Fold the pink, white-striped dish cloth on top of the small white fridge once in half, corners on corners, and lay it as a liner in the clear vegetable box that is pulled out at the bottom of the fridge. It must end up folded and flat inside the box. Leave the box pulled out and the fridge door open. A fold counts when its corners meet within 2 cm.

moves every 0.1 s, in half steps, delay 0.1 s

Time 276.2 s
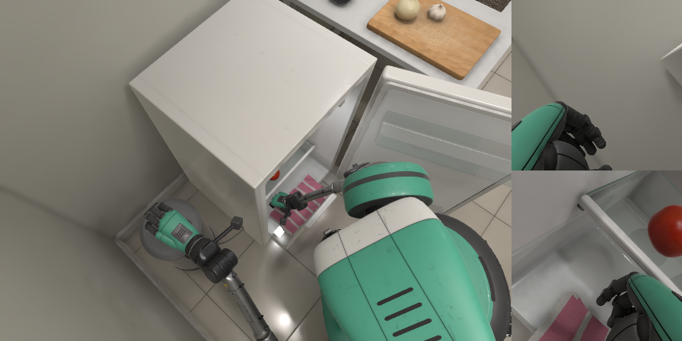C566 R512871361512599491417515554047t515504624i515589626m506544574r490540566l479539560e574753349 L431707308442570542557572459020t515471625i521436625m504436625r488435622l472432609e515730215

R536480523505506507500
R518490513
hold
R502498501
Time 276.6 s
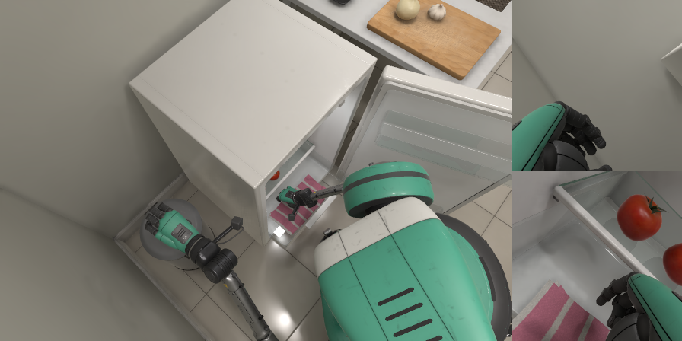C566 R518868366508600494419510558047t515504624i515589626m506544574r490540566l479539560e586750349 L431707308442570542557572459020t515471625i521436625m504436625r488435622l472432609e516730215

hold
R505500504501504498500t500497500i500503500
R523502522501514496500
R545502543501526490500i500503500
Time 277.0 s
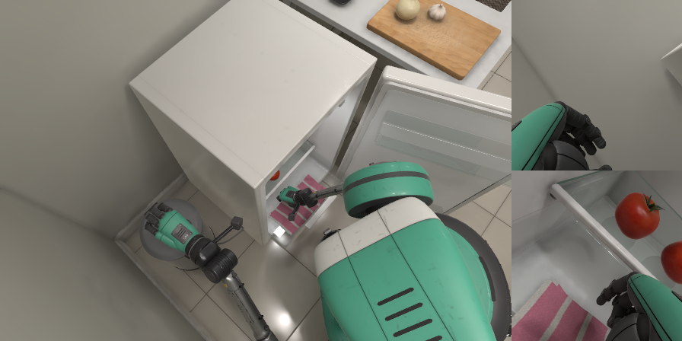C566 R519868367508599494421510560049t515503624i515591626m506544574r490540566l479539560e586750349 L431707308442570542557572459020t515471625i521436625m504436625r488435622l472432609e516730215

R557502554500532487500t500496500i500504500
R557500554499534489500t500497500
R557502554499534489500t500495500i500505500
R555502555499532489500t500497500i500502500
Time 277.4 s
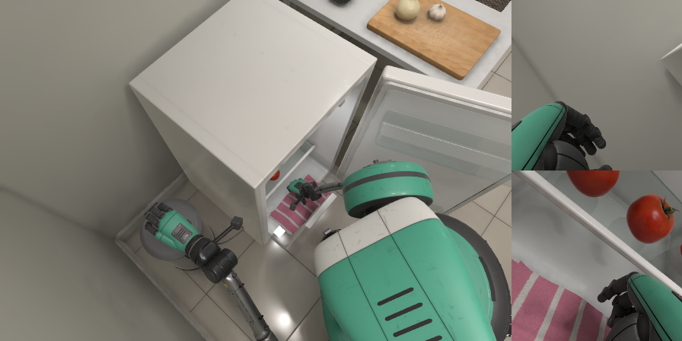C566 R531868378515598491438517577056t515499624i515596626m506544574r490540566l479539560e588749350 L431707308442570542557572459020t515471625i521436625m504436625r488435622l472432609e516730215

R558502555499532489500t500494500i500505499
R558502555499534489500t500497500i500502500
R558502555496532489500t500495499i500506499
R554504554495530490500t500498500i500502500
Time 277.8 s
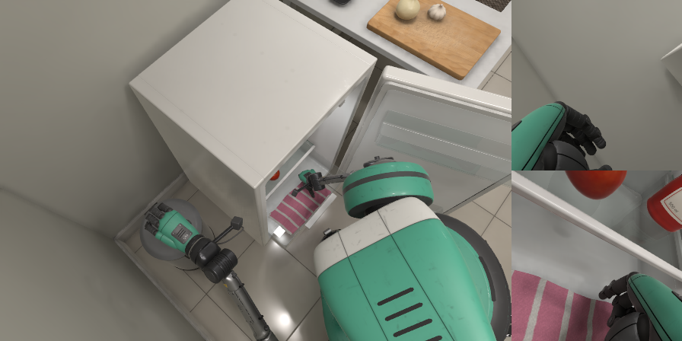C566 R544869389520597485461522589064t515493624i515601625m506544574r490540566l479539560e589748353 L431707308442570542557572459020t515471625i521436625m504436625r488435622l472432609e515730215

R541516548498518493500t500496499i500503499
R526528538
R516532524
R511528512
